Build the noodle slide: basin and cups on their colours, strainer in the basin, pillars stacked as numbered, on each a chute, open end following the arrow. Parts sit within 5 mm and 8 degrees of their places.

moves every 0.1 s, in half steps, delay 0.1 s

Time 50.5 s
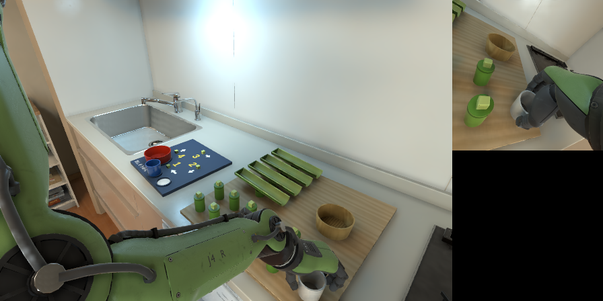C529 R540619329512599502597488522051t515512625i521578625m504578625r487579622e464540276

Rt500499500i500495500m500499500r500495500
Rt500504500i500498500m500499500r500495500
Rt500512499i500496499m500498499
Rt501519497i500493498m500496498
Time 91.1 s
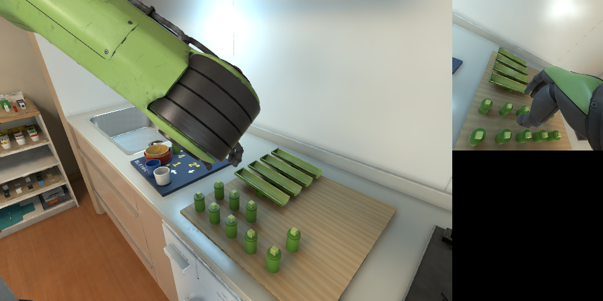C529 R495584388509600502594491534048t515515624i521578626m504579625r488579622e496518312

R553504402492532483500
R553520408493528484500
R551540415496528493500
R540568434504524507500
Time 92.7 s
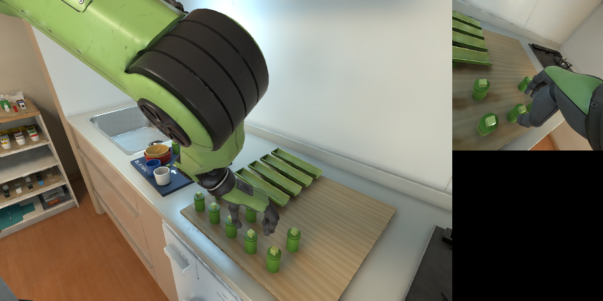C529 R512609357504600501600496495047t515516624i521577626m504578625r488578622e493513302

R499538499498504504500t500504500i500494500m500495500r500494500
R500522500t500504500i500494500m500495500r500494500
R500510500499502501500i500494500m500495500r500494500
Rt500504500i500494500m500495500r500494500
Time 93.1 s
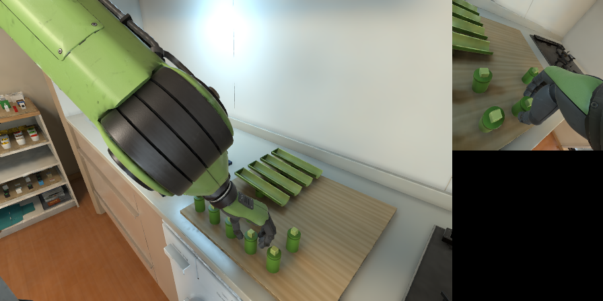C529 R512617357501600500600499492034t515522624i521569626m504571625r488570622e487522301

Rt500504500i500494500m500495500r500494500
Rt500501500i500499499m500495500r500494500
Rt500499500m500495500r500494500
Rt500502500i499496499m501500500
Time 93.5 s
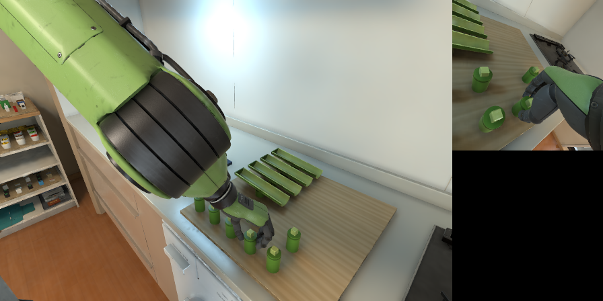C529 R512618357501600500600499491027t515523625i522566626m504566625r488563622e486523301

Rt501513497i499490498m500499499
Rt502522494i499487497m500497498
Rt502523494i499487496m500495498
Rt502521494i499486496m500494498
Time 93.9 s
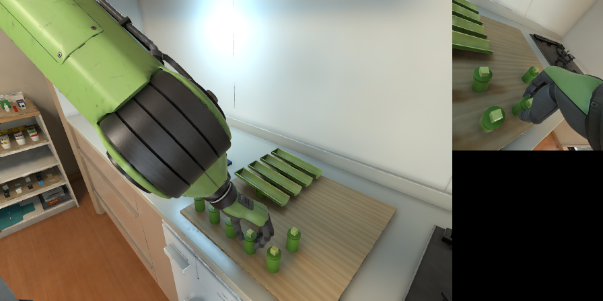C529 R512618357501600500600499491025t515525624i521565626m504565625r488559622e486523301

Ri499485495
hold
R499498501t503521494i500484495
R499492501500500500500t503522494m501494498
R499476501499496496500
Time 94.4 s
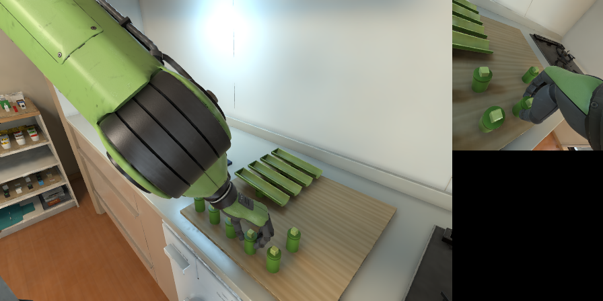C529 R512618357501600500600499491024t514526624i521565626m503565625r488559622e486523301

R496458504494494494500t503523493i499484495
R491436511490488490500m500493498
R485422522488482487500t503524492i498483494m500493497
R472424546492476491500t503526492i498482494m500492497
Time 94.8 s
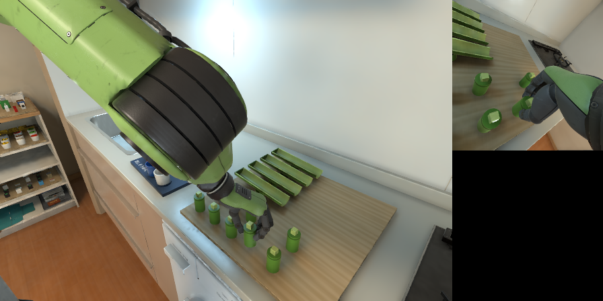C529 R511610358505600497600495496024t514526624i522564626m504565625r488559622e491517302

R459438570496472498500t504528491i498481493
R450464587503470506500
R447484595505470511500
R446494599507470513500
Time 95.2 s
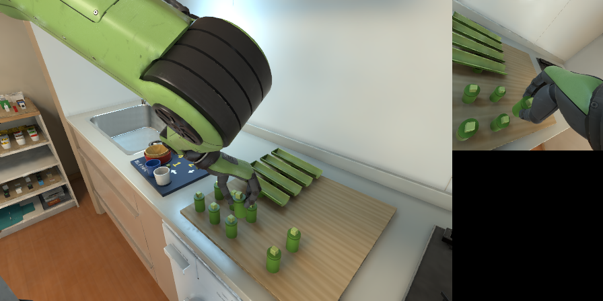C529 R504597370508600495599492515024t515526624i521565626m503565625r488559622e495515307

R447496601505468511500
R448498602505464509500
R448498602504464507500
R446496602503464506500
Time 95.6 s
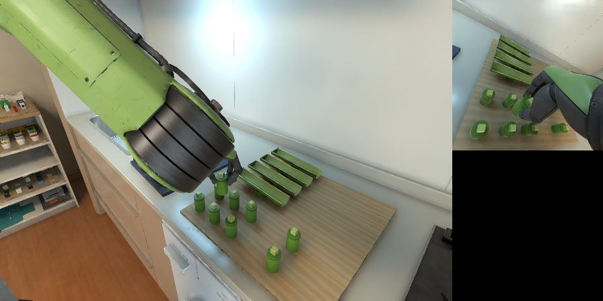C529 R493596391501600500593499537024t515526624i521565626m503565625r488559622e486530311

R446496602504464504500
R446496602503462503500
R444498601501464501500
R444498601501464501500
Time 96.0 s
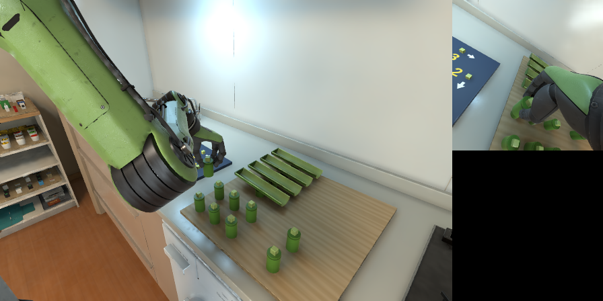C529 R482595412497600501580501560024t515526624i521565626m503565625r488559622e473546322

R444496601501466501500
R444496601503466500500
R441496601503466500500
R443498599501468499500
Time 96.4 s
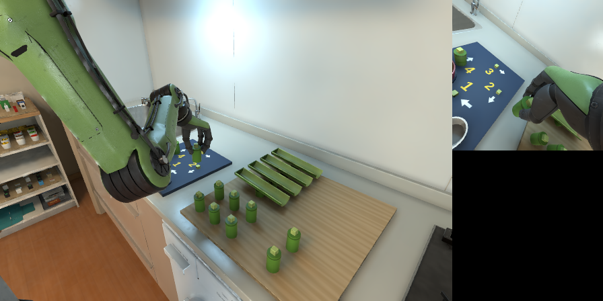C529 R471595433496600501563501577024t515526624i521565626m503565625r488559622e459556340

R443496599500468500500
R443496602501470499500
R443496602501470499500
R443498599501472499500
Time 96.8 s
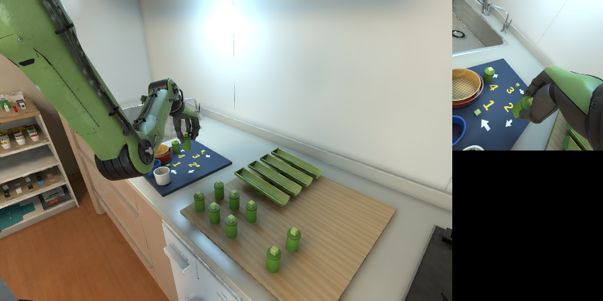C529 R459594454497600501544501590024t515526624i521565626m503565625r488559622e447559359

R443496599501472499500
R443498599504474499500
R446504594506476497500
R458522568503480497500
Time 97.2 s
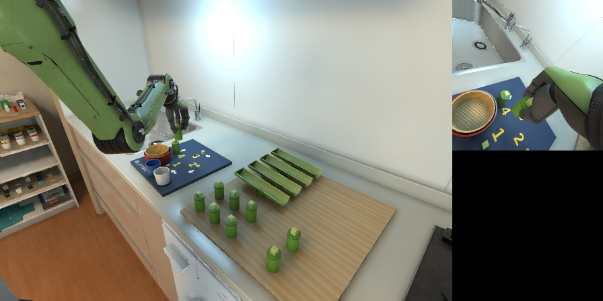C529 R447594475498600501525500597024t515526624i521565626m503565625r488559622e438554378

R472536540499484496500
R488530517
hold
Rt503527491i500480493
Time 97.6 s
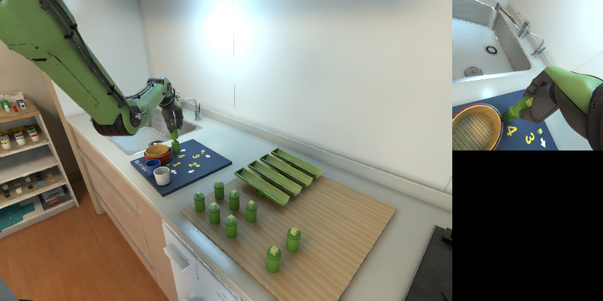C529 R441599485500600501514499599024t515526624i521565626m503565625r488559622e434549388

hold
hold
R500506500500502503500
R500510500501506504500
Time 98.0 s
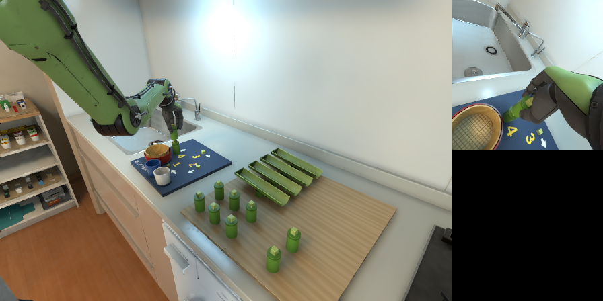C529 R441599485500600501514499599024t514526624i523564626m504565625r488559622e434549387

R501512499
R501512499
R500512500
R499512499
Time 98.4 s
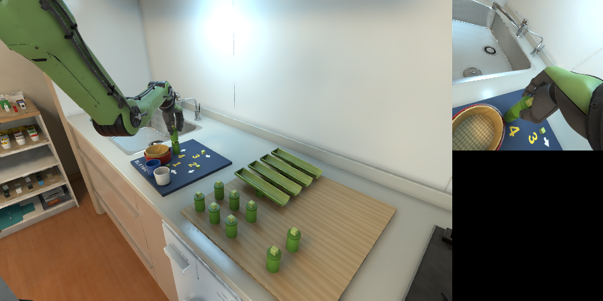C529 R441602485498600502517499599024t514526624i523564626m504565625r488559622e434549387

R499514499
R499516499t505527491
R499518499
R499520499
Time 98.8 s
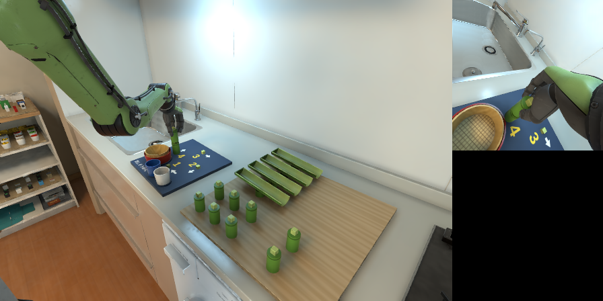C529 R441603485498600502517498599024t514526624i523564626m504565625r488559622e434549387

R499520499
R499518499
hold
Rt505527491i497480492m501493498
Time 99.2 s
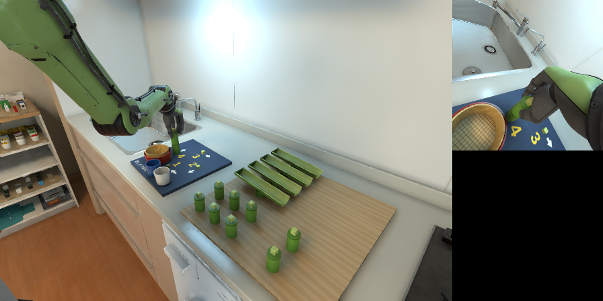C529 R441605485498600503517498599024t515526624i523564626m504565625r488559622e434549388

hold
Rt504522493i498483494m500494498
R500512497t502509498i500494498m500498499
R500510497t500499500i501501500m500501500r500501500
R500508497t500498500i501502500m500502500r500502500
R499504499t500497500i501503500m500503500r500504500
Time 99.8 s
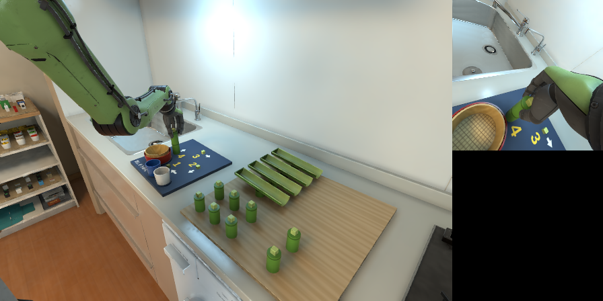C529 R441605485498600502517498599026t514525624i522565626m504566625r488559622e434549388

R500486500499502501500t500496500i501504500m500504500r500505500
R501464499501504501500t501491500i500512500m500511500r500516500
R509442489503508503500i499512500m500510500r500514500
R517434475503512503500i498508499r500511500
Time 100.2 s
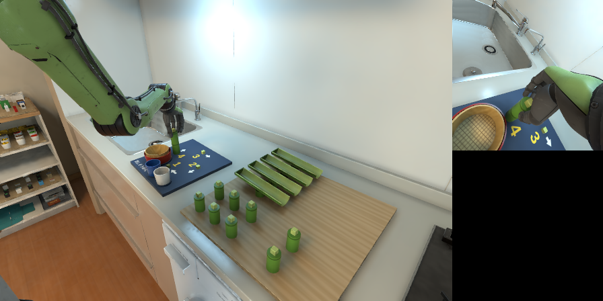C529 R441602485497600502518499598036t514520624i523571626m504571625r488566622e434549387

R536448451500518503500r500506499
R557474426499522501500i499500500
R567492411496526501500
R567498408499530501500r500501500
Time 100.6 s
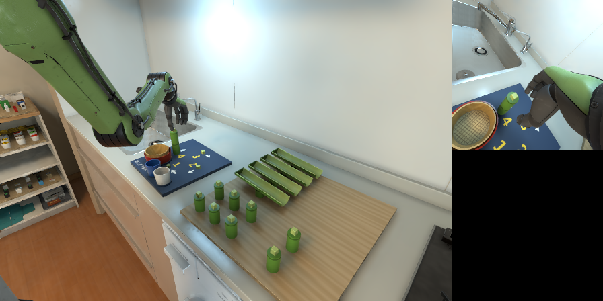C529 R448592476496600503529498596049t515515624i521579625m504578625r488578621e438554378

R567500408499530501500
R567502408499532501500
R567500408499532501500
R567500408500534500500
